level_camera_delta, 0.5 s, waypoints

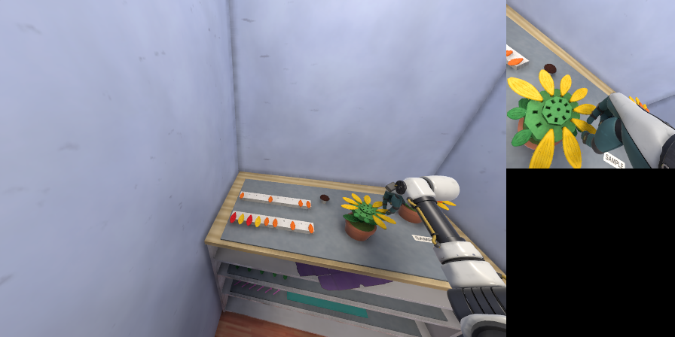R 549 510 501, 0 100 0, 20 0 98, 7, tips 15 31 124, 16 61 124, 7 45 66, -10 42 59, -21 40 54. Base. Head -10 31. Camera 678, 0 53 85, 100 0 0

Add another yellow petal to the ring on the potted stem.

R499502499500500500493t500504499i500496499m500499501r500500499l500500500 B500500500 E500500
